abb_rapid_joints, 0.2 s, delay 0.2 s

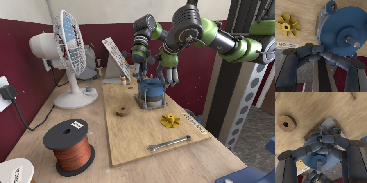R joints -26 14 96 17 -71 155, 544 44 110, 2 2 -100, -63 -78 -3, 0, tips 0 -8 128, 12 10 131, -12 -3 126. L joints 0 2 109 47 -103 107, 470 133 110, 0 -10 -100, 5 -99 10, 0, tips 0 10 129, 12 -2 130, -12 -8 131. Torso joints 749. Base. Camera 722 562 322, -27 -86 -44, -95 32 -3
T_ROB_R: MoveAbsJ [-26.2,13.6,95.6,17.3,-70.9,155.0], vmax, fine, tool0;
T_ROB_R: g_MoveTo 0.0;
T_ROB_R: Set_thumb [0.0,-8.1,127.5];
T_ROB_R: Set_index [11.5,9.8,131.0];
T_ROB_R: Set_middle [-11.5,-3.1,126.1];
T_ROB_L: MoveAbsJ [0.5,2.0,109.3,46.9,-103.0,107.0], vmax, fine, tool0;
T_ROB_L: g_MoveTo 0.0;
T_ROB_L: Set_thumb [0.0,10.2,128.6];
T_ROB_L: Set_index [11.5,-2.2,129.5];
T_ROB_L: Set_middle [-11.5,-8.4,131.1];
Set_torso [748.6];
Set_base [0.0,0.0,0.0];

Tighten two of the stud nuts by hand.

T_ROB_R: MoveAbsJ [-21.0,19.4,87.0,39.7,-89.9,115.4], vmax, fine, tool0;
T_ROB_R: g_MoveTo 0.7;
T_ROB_R: Set_thumb [0.0,-10.8,127.6];
T_ROB_R: Set_index [11.5,11.7,131.0];
T_ROB_R: Set_middle [-11.5,0.5,126.3];
T_ROB_L: MoveAbsJ [-3.1,-7.1,118.6,30.3,-77.0,139.0], vmax, fine, tool0;
T_ROB_L: g_MoveTo 3.9;
T_ROB_L: Set_thumb [0.0,12.7,128.4];
T_ROB_L: Set_index [11.5,-4.7,129.5];
T_ROB_L: Set_middle [-11.5,-10.4,131.1];
Set_base [-0.1,-0.2,0.0];
